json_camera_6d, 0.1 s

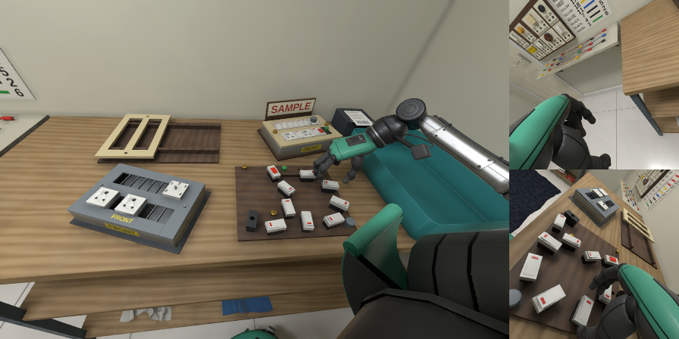R 217 23 546, -9 73 68, -99 -11 -1, 57, tips 15 11 124, 24 83 126, 6 83 126, -10 40 66, -21 39 59. L -651 199 63, -8 72 69, 57 60 -56, 33, tips 15 -13 124, 15 -80 126, 6 -43 74, -10 -40 66, -21 -39 60. Base. Head -35 37. Camera 435, 8 -72 -68
{"right": {"position": [0.217, 0.023, 0.546], "rotation": [-0.070, 0.673, -0.737, -0.994, -0.113, -0.009], "gripper": 0.057, "thumb": [0.015, 0.011, 0.124], "index": [0.024, 0.083, 0.126], "middle": [0.006, 0.083, 0.126], "ring": [-0.010, 0.040, 0.066], "little": [-0.021, 0.039, 0.059]}, "left": {"position": [-0.651, 0.199, 0.063], "rotation": [0.817, -0.347, 0.461, 0.571, 0.599, -0.561], "gripper": 0.033, "thumb": [0.015, -0.013, 0.124], "index": [0.015, -0.080, 0.126], "middle": [0.006, -0.043, 0.074], "ring": [-0.010, -0.040, 0.066], "little": [-0.021, -0.039, 0.060]}, "base": [0.000, 0.000, 0.000], "head": [-0.617, 0.641]}

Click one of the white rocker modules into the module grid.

{"right": {"position": [0.216, 0.032, 0.554], "rotation": [-0.079, 0.672, -0.736, -0.994, -0.113, 0.003], "gripper": 0.056, "thumb": [0.015, 0.011, 0.124], "index": [0.024, 0.083, 0.126], "middle": [0.006, 0.083, 0.125], "ring": [-0.010, 0.040, 0.066], "little": [-0.021, 0.039, 0.059]}, "left": {"position": [-0.651, 0.199, 0.063], "rotation": [0.817, -0.346, 0.461, 0.571, 0.599, -0.561], "gripper": 0.034, "thumb": [0.015, -0.013, 0.124], "index": [0.015, -0.081, 0.125], "middle": [0.006, -0.044, 0.075], "ring": [-0.010, -0.040, 0.067], "little": [-0.021, -0.039, 0.060]}, "base": [0.000, 0.000, 0.000], "head": [-0.617, 0.641]}
